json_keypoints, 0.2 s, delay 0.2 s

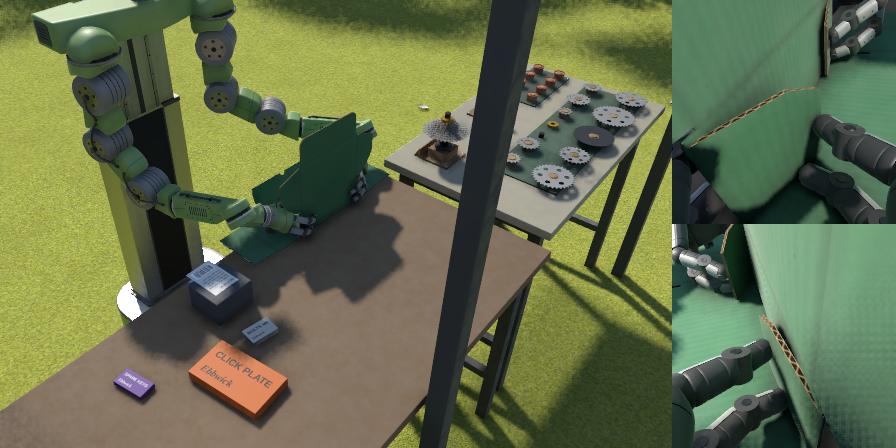R 523 107 817, 24 85 -47, 96 -28 -3, 8, tips 18 -14 145, 18 10 144, -18 16 145, -18 -5 142. L 519 278 812, 39 -85 -35, -92 -34 -20, 35, tips 19 26 146, 18 -25 147, -18 -24 147, -18 19 143. Base. Camera 1527 -985 2002, -49 60 -63, 77 64 1
{"right": {"points": [495.1, 4.3, 872.9, 510.0, 110.6, 817.4, 536.8, 102.8, 816.7], "thumb": [18.3, -13.8, 144.9], "index": [18.4, 10.2, 143.7], "middle": [-18.4, 15.5, 145.4], "ring": [-18.4, -4.9, 142.0]}, "left": {"points": [472.2, 379.7, 853.6, 494.0, 268.3, 806.0, 544.6, 287.1, 817.0], "thumb": [18.5, 26.4, 146.2], "index": [18.4, -24.8, 146.9], "middle": [-18.4, -24.2, 146.8], "ring": [-18.4, 18.8, 143.3]}, "base": [0.0, 0.0, 0.000]}

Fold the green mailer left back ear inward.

{"right": {"points": [488.4, -14.0, 872.5, 505.4, 94.1, 821.2, 534.0, 85.0, 820.2], "thumb": [18.2, -14.8, 144.9], "index": [18.4, 10.3, 142.8], "middle": [-18.4, 15.8, 144.6], "ring": [-18.4, -6.3, 141.9]}, "left": {"points": [472.1, 375.7, 842.1, 495.2, 264.3, 795.4, 544.1, 282.6, 806.5], "index": [18.4, -22.7, 146.4], "middle": [-18.4, -23.0, 146.6], "ring": [-18.4, 23.4, 146.3]}, "base": [0.0, 0.1, 0.000]}
